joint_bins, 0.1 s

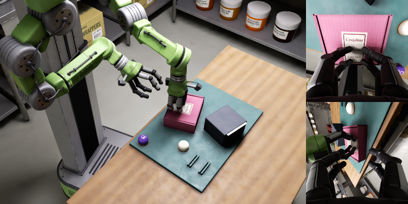R joints -72 -62 55 105 104 92 42, 333 -14 988, 79 7 -61, -61 -5 -79, 59, tips 18 -38 147, 18 37 147, -18 38 147, -18 -38 147. L joints -31 -21 85 34 39 -118 165, 442 -13 938, 3 1 -100, 8 -100 0, 21, tips 18 18 147, 18 -19 147, -18 -18 146, -18 18 147. Torso joints 800. Base. Camera 737 -910 1972, -28 62 -73, 91 41 0

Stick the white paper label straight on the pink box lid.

128 128 128 128 128 128 128 120 128 128 128 128 128 128 128 128 128 128 128 128 128 128 129 128 128 128 128 42 128 128 128 128 128 128 128 128 128 128 128 128 128 128 128 128
